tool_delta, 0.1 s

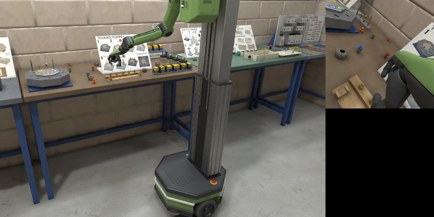R -343 520 1903, -11 99 2, -83 -11 54, 26, tips 16 17 108, 17 72 108, 6 43 74, -10 40 66. Base. Camera 1472, 1 41 91, 100 -3 0

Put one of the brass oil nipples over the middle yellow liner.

R518519519502494492491t501506498i500496499m500500500r500500500 B500500500
